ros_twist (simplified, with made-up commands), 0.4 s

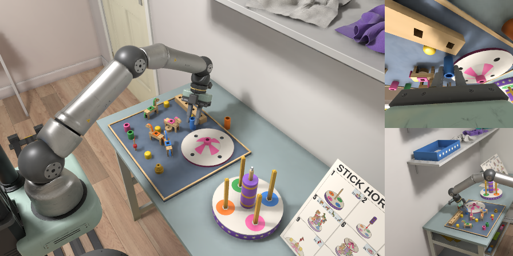R 607 118 832, -41 -23 -88, 50 -87 0, 24. Camera 55 -749 1708, 40 63 -67, 83 -56 -3

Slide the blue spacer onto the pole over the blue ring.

twist: {linear: {x: -0.001, y: -0.030, z: 0.058}, angular: {x: 0.00, y: 0.00, z: 0.01}}
gripper: {position: 0.000}
